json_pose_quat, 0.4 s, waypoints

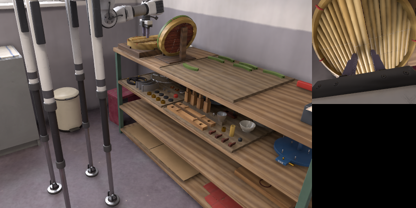R 746 354 932, 0 1 -100, -1 -100 -1, 38. Base. Camera -412 -1375 1365, 53 72 -44, 81 -58 2
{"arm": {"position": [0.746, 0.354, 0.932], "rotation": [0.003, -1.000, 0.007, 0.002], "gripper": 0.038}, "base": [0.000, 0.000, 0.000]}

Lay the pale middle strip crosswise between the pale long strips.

{"arm": {"position": [0.745, 0.354, 0.921], "rotation": [0.003, -1.000, 0.014, -0.026], "gripper": 0.029}}
